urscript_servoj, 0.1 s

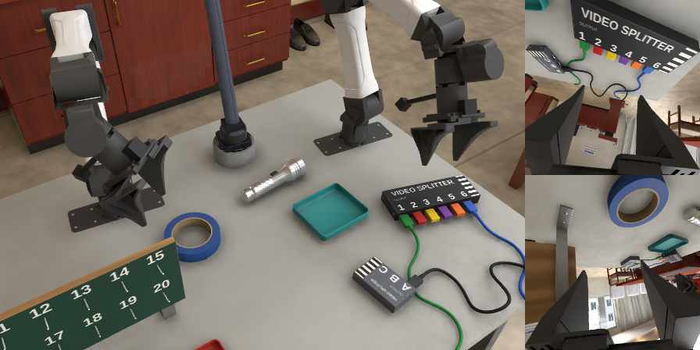R joints -6 -40 129 65 56 -47, 236 -250 151, 42 52 -74, -76 65 1, 75. L joints -14 -23 126 45 74 -11, 321 326 128, 57 -15 -81, 7 99 -13, 75. Camera 891 -326 791, -68 30 -67, 41 91 0
servoj([-0.1042, -0.6997, 2.2445, 1.1371, 0.9784, -0.8243]) # right
rq_move(0) # right
servoj([-0.2522, -0.4049, 2.1917, 0.7915, 1.2837, -0.1956]) # left
rq_move(0) # left

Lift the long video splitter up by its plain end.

servoj([0.1047, -0.5738, 2.1994, 1.0625, 0.9733, -0.7636]) # right
